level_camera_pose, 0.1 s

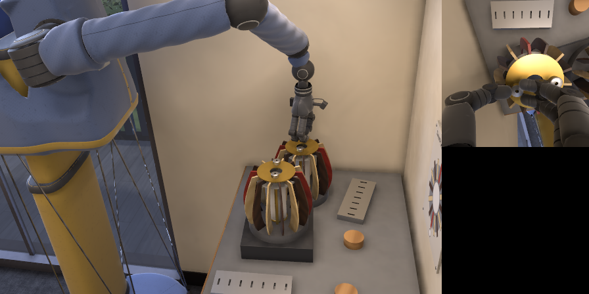R 224 843 1458, 0 100 0, -52 0 -86, 13, tips 0 -18 157, 15 15 159, -15 20 161. Base. Camera 1071, -5 51 86, 100 10 0
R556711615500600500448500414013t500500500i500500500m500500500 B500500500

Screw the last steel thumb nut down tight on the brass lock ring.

R556711615500600500415500447000t500504499i500496499m500492497
